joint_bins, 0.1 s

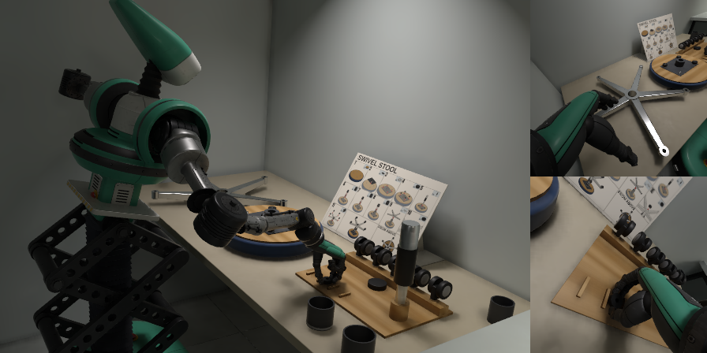R joints -3 66 -6 113 29 -50 42, 480 -396 24, -1 -9 -100, 99 -11 0, 22, tips 15 27 124, 24 64 125, 6 64 125, -10 41 58, -21 41 53. L joints 79 110 -79 88 147 -68 -45, 371 524 229, -15 -46 -88, -96 29 0, 96, tips 15 12 123, 21 -106 124, 4 -106 125, -12 -107 122, -28 -104 102. Torso joints 144. Base. Camera -478 -1505 761, 52 80 -29, 84 -53 5

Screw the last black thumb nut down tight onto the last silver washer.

128 132 130 134 131 123 130 18 128 126 129 128 129 128 128 130 129 128 128 128 128 128 127 128 128 128 128 128 128 128 255 128 128 128 128 128 128 128 128 128 128 128 128 128 128 128 128 128 128 128
